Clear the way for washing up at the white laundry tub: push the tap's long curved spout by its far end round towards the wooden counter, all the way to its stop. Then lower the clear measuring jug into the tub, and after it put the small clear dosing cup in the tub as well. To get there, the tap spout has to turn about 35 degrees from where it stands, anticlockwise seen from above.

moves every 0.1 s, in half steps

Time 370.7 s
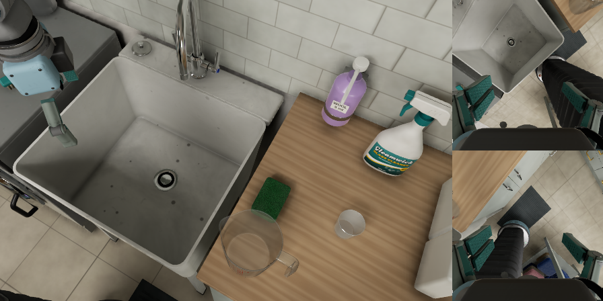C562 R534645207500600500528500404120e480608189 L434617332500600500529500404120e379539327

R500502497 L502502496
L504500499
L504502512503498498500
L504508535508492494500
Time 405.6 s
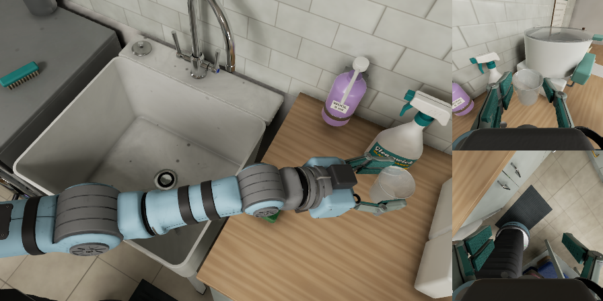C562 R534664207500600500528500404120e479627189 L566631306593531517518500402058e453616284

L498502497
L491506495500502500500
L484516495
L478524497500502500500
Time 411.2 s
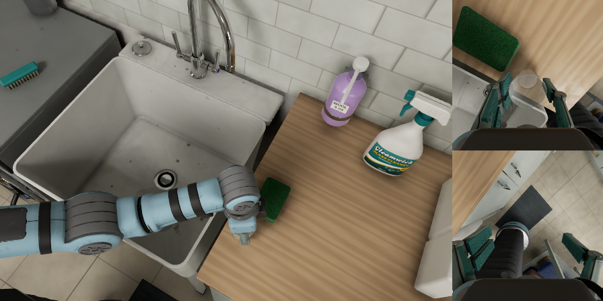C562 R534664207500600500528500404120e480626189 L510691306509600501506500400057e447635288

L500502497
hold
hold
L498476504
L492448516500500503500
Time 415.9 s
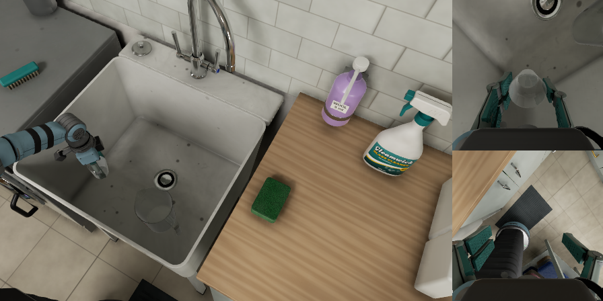C562 R534664207500600500528500404120e480626189 L398749371500600500542500409057e372657325

R500518497e497512512 L500510493e518514501
R503534498e497528512 L500526493e517530502
R502548499e497542512 L501542494e520544503
R502556499e495548514 L501550494e530550502
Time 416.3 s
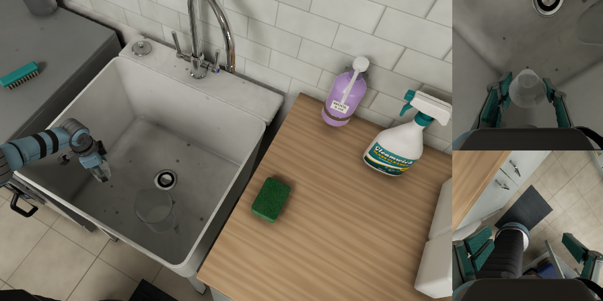C562 R533671207500600500528500404120e479632189 L398756371500600500542500409057e374663325

R502554499e495546514 L501546494e528546501
R500548497e497542512 L501540494e520542503
R500542497e497540512 L500536493e511540504
R500542497e497538512 L498534491e510540503
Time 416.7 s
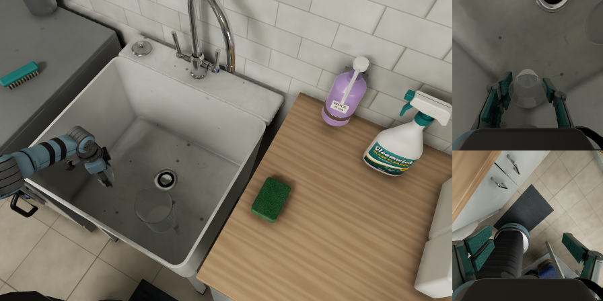C562 R534681207500600500528500404120e479642189 L398766371500600500542500409057e375672325

R502542499e497538512 L498534491e512540503
R502540499e497536512 L500534493e515538503
R502542499e497538512 L501534494e515538503
R502534499e500534513 L501526494e501536504
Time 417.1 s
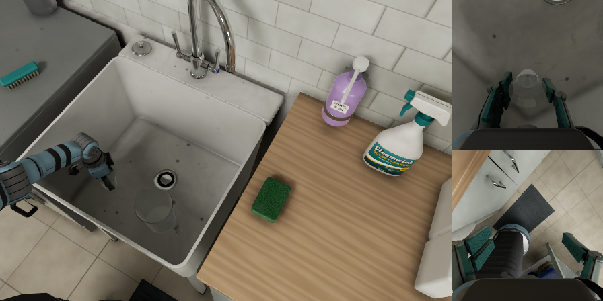C562 R534690207500600500528500404120e479650189 L398774371500600500542500409057e375681325

R500522497e500522513 L500514493e495526506
hold
L498494494
hold
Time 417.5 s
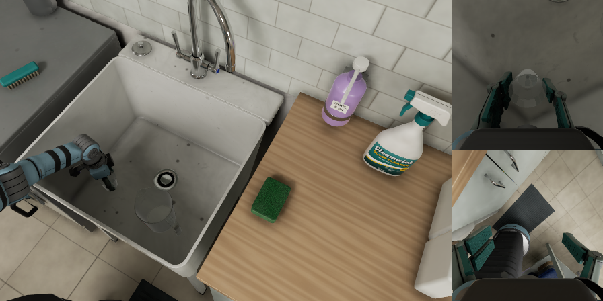C562 R533691207500600500528500404120e480653189 L398775371500600500542500409057e372684325

hold
hold
L500500493
L500504493
L500508493
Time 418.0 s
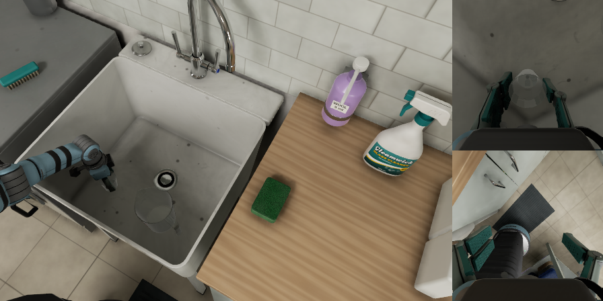C562 R533691207500600500528500404120e479653189 L398776370500600500542500409057e373684325

L501508494
L501506494
L500506493
L500506493500500500500
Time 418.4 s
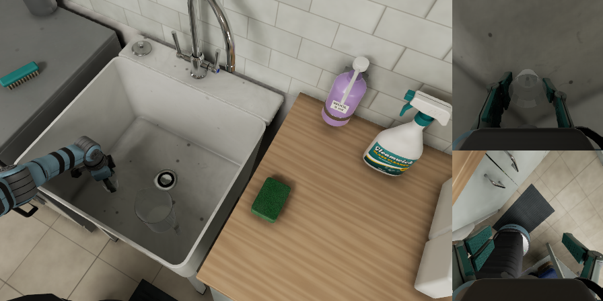C562 R533691206500600500528500404120e479653189 L398778371500600500542500409057e377685325

L498494491
hold
hold
hold
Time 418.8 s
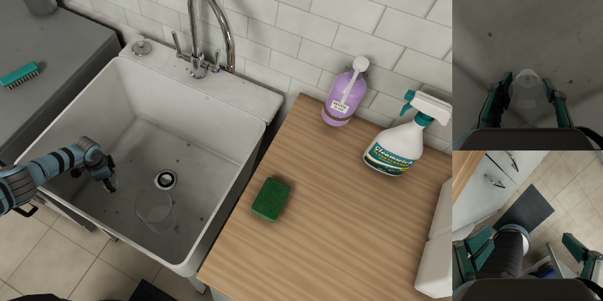C562 R533691207500600500528500404120e479653189 L398778371500600499542499409057e376685325

hold
hold
L501494492501500502528
hold
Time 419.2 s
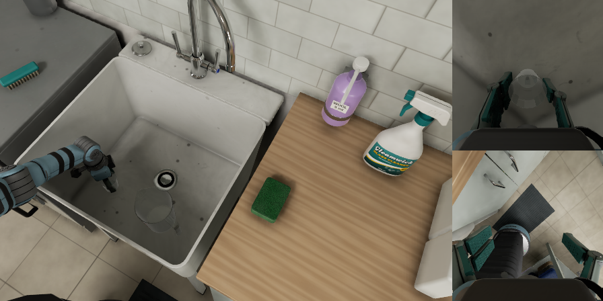C562 R533691206500600500528500404120e479654189 L398778370500600500542500409059e377685325

L500496493500500500500
hold
hold
hold
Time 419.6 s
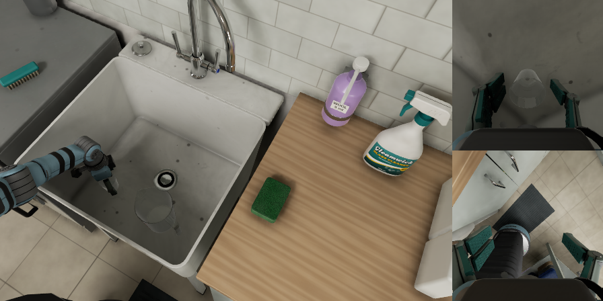C562 R533691207500600500528500404120e479653189 L398778371500600499542499409085e377685325

L500488493
L500476493
L499460496502500499500
L498440497
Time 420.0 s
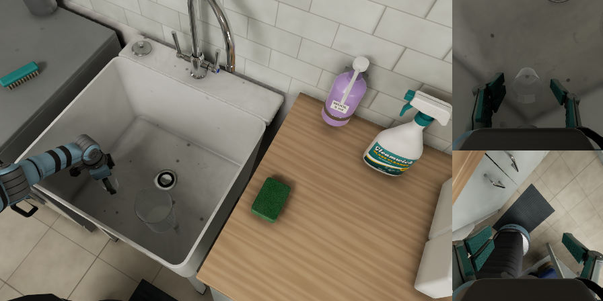C562 R534691206500600500528500404120e479653189 L398774371500600500542500409085e371683325

L502424496498500501500
L508410501496500505500
L516404508495500509500
L522400516491500515500
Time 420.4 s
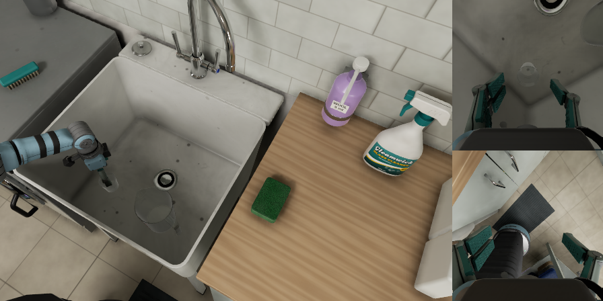C562 R533691207500600500528500404120e479653189 L399757372497600499542501409085e363672332

L526400518489500516500
R502502499 L525402516493500513500
L524402515495500509500
L523402510496498508500
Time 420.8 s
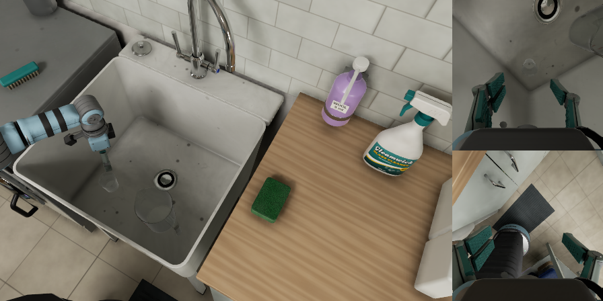C562 R534691207500600500528500404120e479653189 L405736376487599494542500409085e369665338

L520404507
L516418505
L512430503498500501500
L508444501
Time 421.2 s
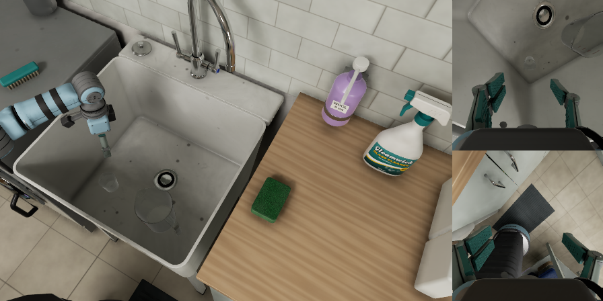C562 R533691207500600500528500404120e479653189 L409718378485599494542501409085e372658341

L507460500
L503478498
hold
hold
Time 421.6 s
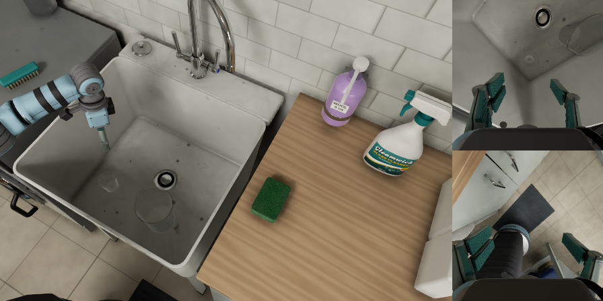C562 R533691207500600500528500404120e479653189 L410713378485599493542500409085e373657342

hold
hold
hold
L498502494
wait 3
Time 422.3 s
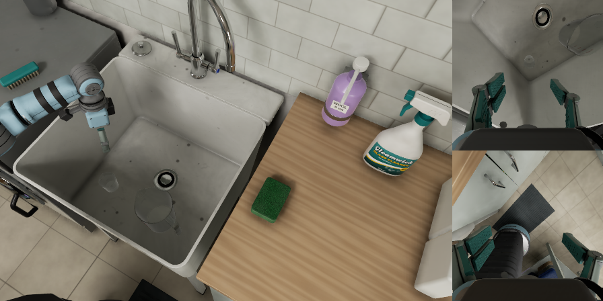C562 R533691207500600500528500404120e479653189 L409713378485599493542500409085e373657341

hold
hold
hold
hold
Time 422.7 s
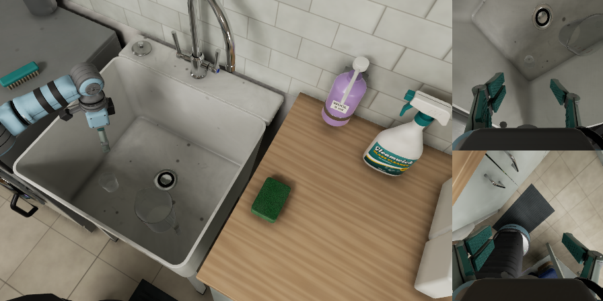C562 R533691207500600500528500404120e479653189 L409713378485599493542500409085e373657341

hold
hold
hold
hold
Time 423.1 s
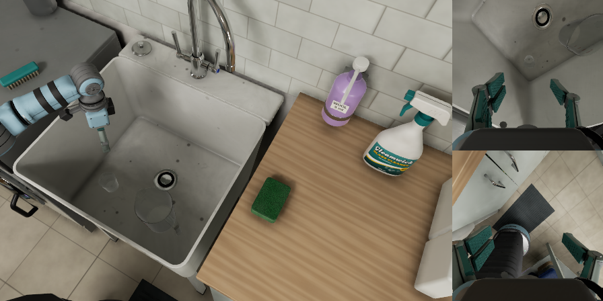C562 R533691207500600500528500404120e479653189 L409713378485599493542500409085e373657341

done
